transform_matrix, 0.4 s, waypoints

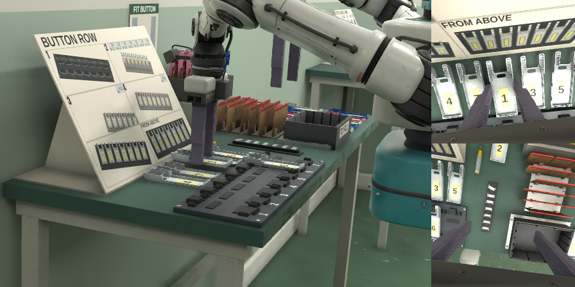R 409 -302 162, 0 0 -100, 0 -100 0, 128. L 491 -10 26, 0 0 -100, 3 -100 0, 44. Base. Camera -23 1312 379, 34 -91 -22, -93 -36 6
right matrix: 1.000 0.000 0.000 0.409 0.000 -1.000 0.000 -0.302 0.000 0.000 -1.000 0.162; gripper: 0.128
left matrix: 0.999 0.032 0.005 0.491 0.032 -0.999 -0.002 -0.010 0.005 0.002 -1.000 0.026; gripper: 0.044
base: 0.000 0.000 0.000

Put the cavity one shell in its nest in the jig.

left matrix: 1.000 0.023 -0.006 0.466 0.023 -1.000 -0.002 0.036 -0.006 0.002 -1.000 0.070; gripper: 0.038
